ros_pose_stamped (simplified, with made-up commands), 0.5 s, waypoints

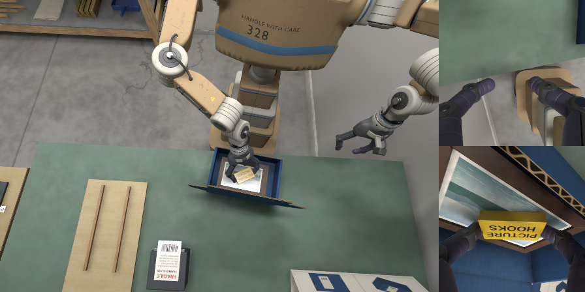R 514 -6 39, 40 29 -87, -58 81 0, 64, tips 0 -41 146, 0 40 146. L 388 295 177, 21 -4 -98, -1 -100 3, 39, tips 0 28 146, 0 -28 146. Base. Camera 656 -77 824, -29 -5 -96, -20 98 1
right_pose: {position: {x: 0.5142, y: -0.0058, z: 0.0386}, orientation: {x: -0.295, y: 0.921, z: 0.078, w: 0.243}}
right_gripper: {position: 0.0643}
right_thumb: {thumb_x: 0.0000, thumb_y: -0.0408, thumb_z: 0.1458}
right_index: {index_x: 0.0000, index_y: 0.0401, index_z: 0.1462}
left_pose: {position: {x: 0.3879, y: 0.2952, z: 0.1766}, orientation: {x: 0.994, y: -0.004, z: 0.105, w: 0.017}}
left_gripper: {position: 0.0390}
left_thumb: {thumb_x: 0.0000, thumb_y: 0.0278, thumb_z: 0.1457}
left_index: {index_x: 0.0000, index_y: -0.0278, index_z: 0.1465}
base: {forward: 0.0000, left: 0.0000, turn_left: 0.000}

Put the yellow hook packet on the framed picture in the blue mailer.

right_pose: {position: {x: 0.5143, y: -0.0066, z: 0.0352}, orientation: {x: -0.295, y: 0.920, z: 0.079, w: 0.244}}
right_gripper: {position: 0.0657}
right_thumb: {thumb_x: 0.0000, thumb_y: -0.0430, thumb_z: 0.1458}
right_index: {index_x: 0.0000, index_y: 0.0421, index_z: 0.1461}
left_pose: {position: {x: 0.3878, y: 0.2956, z: 0.1765}, orientation: {x: 0.994, y: -0.004, z: 0.105, w: 0.017}}
left_gripper: {position: 0.0393}
left_thumb: {thumb_x: 0.0000, thumb_y: 0.0279, thumb_z: 0.1457}
left_index: {index_x: 0.0000, index_y: -0.0275, index_z: 0.1464}
base: {forward: 0.0001, left: 0.0003, turn_left: -0.001}
